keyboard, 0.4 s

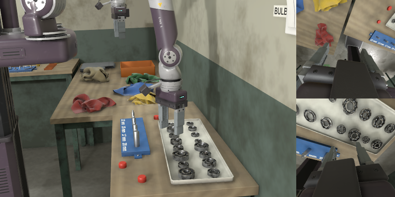R 57 375 963, -1 100 0, 59 1 -80, 60. L -132 140 1510, 0 100 1, 27 0 -96, 94. Base. Camera 473, -1 28 96, 100 4 0

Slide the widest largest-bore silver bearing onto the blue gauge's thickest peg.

R> d24 f40 s23 q4
